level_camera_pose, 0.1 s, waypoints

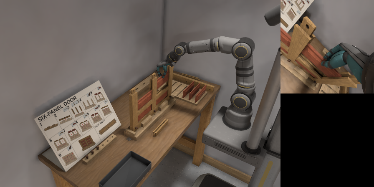R 126 724 1250, 1 100 -4, -83 3 56, 4, tips 12 30 105, 17 47 105, 3 47 104. Base. Camera 979, 0 56 83, 100 0 0
R531681562501600496417503556004t500500500i500500500m500500500 B500500500

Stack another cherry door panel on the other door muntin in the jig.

R532689563500600496417502556000t500507498i500497499m500496499 B500499500
